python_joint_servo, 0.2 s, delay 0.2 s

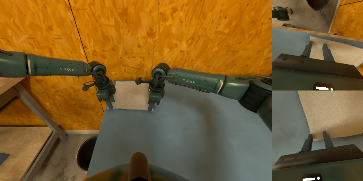R joints 82 26 -89 88 -95 80 -25, 494 -63 818, 1 13 -99, 100 -5 0, 36. L joints 104 32 -121 90 -71 60 -44, 504 144 819, 0 -14 -99, 100 -5 1, 36. Torso joints 309. Base. Camera 114 2 1246, 76 2 -65, 2 -100 0
right.servo_j([1.425, 0.450, -1.557, 1.535, -1.649, 1.400, -0.440])
right.gripper.move(0.036)
left.servo_j([1.809, 0.562, -2.113, 1.565, -1.247, 1.055, -0.761])
left.gripper.move(0.036)
torso.move(0.309)
base.move(0.000, 0.000, 0.000)

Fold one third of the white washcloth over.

right.servo_j([1.420, 0.448, -1.559, 1.530, -1.653, 1.395, -0.442])
right.gripper.move(0.033)
left.servo_j([1.802, 0.560, -2.115, 1.560, -1.250, 1.050, -0.763])
left.gripper.move(0.033)
